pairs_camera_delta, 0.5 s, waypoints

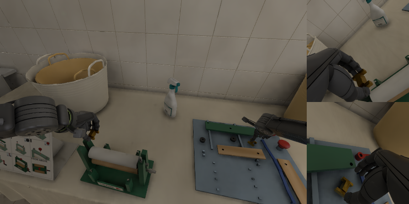R 536 185 712, 0 77 63, 83 -35 43, 44, tips 13 11 104, 18 67 105, 3 68 105, -11 68 102, -23 70 92. L -209 107 467, 0 77 64, -21 62 -75, 29, tips 13 -17 104, 17 -59 106, 3 -59 105, -10 -53 103, -23 -54 92. Base. Camera 658, 0 -77 -63

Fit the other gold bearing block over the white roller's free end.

R: position x=-1 y=+30 z=+24 rotation rx=-0.1 ry=-0.3 rz=+0.4 grip=-1 thumb thumb_x=+0 thumb_y=+0 thumb_z=+0 index index_x=+0 index_y=+0 index_z=+0 middle middle_x=+0 middle_y=-1 middle_z=+0 ring ring_x=+0 ring_y=+1 ring_z=+0 little little_x=+0 little_y=+0 little_z=+0 | L: position x=+0 y=+0 z=+0 grip=-15 thumb thumb_x=+1 thumb_y=-14 thumb_z=-3 index index_x=+0 index_y=+8 index_z=-3 middle middle_x=+0 middle_y=+5 middle_z=-2 ring ring_x=+0 ring_y=-1 ring_z=+0 little little_x=+0 little_y=+0 little_z=+0 | base forward=+0 left=+0 turn_left=+0.0
